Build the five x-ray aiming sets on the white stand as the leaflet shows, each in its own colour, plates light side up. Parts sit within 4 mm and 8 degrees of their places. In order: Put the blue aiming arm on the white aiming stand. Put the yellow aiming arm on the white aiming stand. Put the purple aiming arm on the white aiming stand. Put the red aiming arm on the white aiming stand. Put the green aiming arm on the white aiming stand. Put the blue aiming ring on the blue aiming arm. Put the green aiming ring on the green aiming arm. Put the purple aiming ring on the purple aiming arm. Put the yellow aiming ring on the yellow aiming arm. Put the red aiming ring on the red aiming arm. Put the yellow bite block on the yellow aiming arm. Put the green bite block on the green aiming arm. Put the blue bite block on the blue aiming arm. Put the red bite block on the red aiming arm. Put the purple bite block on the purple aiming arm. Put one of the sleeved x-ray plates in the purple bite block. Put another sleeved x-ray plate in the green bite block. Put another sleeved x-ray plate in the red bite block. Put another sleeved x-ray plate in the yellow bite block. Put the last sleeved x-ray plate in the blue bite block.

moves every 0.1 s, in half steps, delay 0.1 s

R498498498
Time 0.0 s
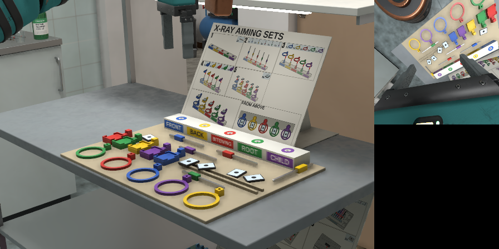C518 R488566572500600500465500594110

R500506504500506500500
R500520514500514502500
R502540530502524502500
R505556542502532504500
R507568552502540504500
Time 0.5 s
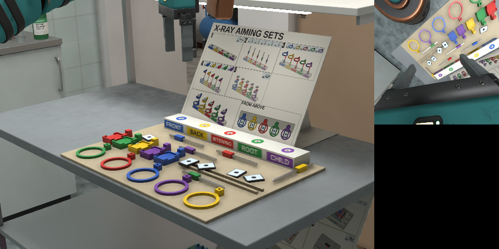C518 R488570575499600500473500596110

R507578560502546506479
R507584566502550506500
R509588570502550506460
R509594572502552506460
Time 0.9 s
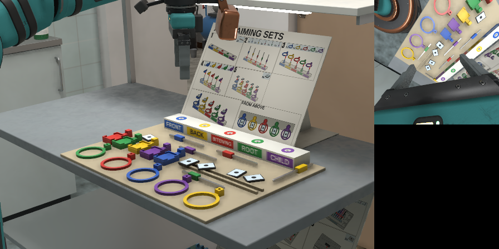C518 R490582585496600502497498600110

R511594574502552506460
R509596576502552506500
R509596576502552506460
R509596576502552506460
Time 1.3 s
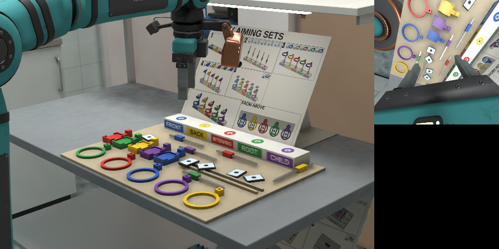C518 R492597597494600504525498597065

R511594574502552506460
R511592572502552506479
R509588570504550506500
R509580566504548504500
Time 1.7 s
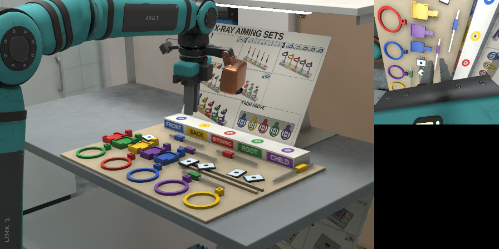C518 R494615610491599507555499584015

R507572558502544504500
R507560548502538504500
R505548538502530504500
R504532526502522502500
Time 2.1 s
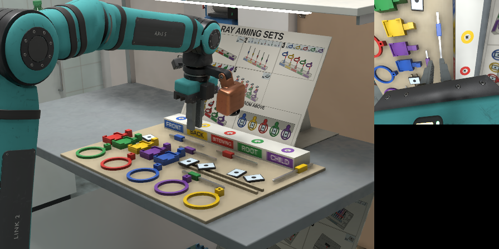C518 R495625618491599509571500571015

hold
hold
hold
R498498498
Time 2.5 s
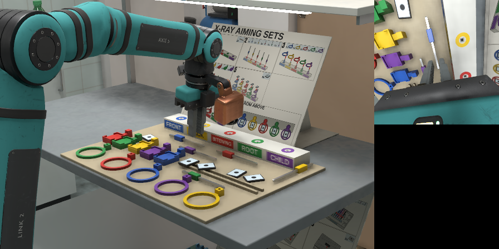C518 R495628621491599511576500565015

hold
hold
hold
R498494496
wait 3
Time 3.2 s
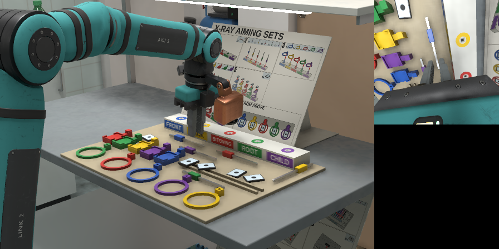C518 R495628621491599511576500565015

R498500498
R498512498
R498528498
R500538498
R500538498
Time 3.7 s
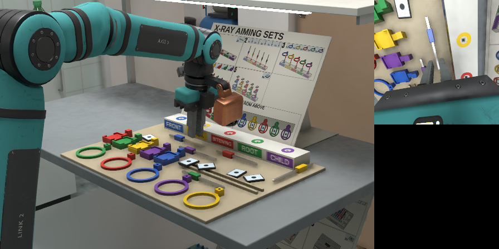C518 R495630621491599511576500566015

R500526498
hold
hold
R500498498500500500485
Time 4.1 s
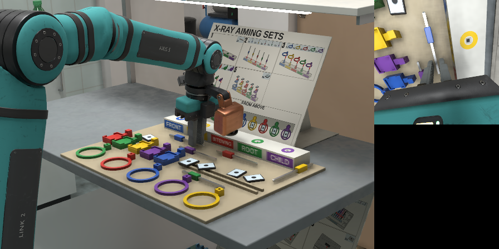C518 R495635621491599511576500566015

hold
hold
hold
hold
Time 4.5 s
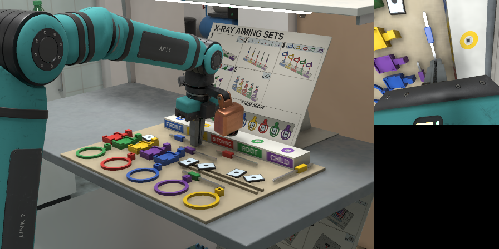C518 R495635621491599510575500566004

hold
R498484496
R498470498500500498500
R498460504500492488500
R500458510502486474500
R498464518501478462500
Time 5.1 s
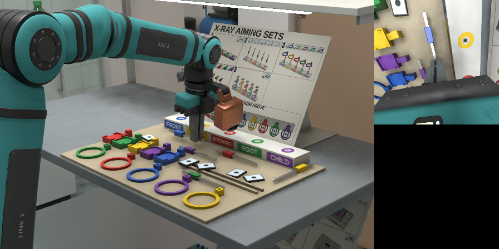C518 R495630621495599510573497568004

R498466522501476456500
R498468526501474454500
R496470530501474454500
R497470532501472454500
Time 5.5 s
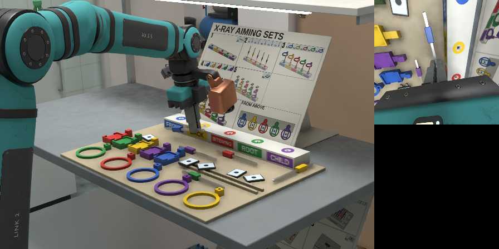C518 R495626625518598511561480577004

R497470532503472454500
R497470532503472454500
R494468530503472456500
R494468530501472456500
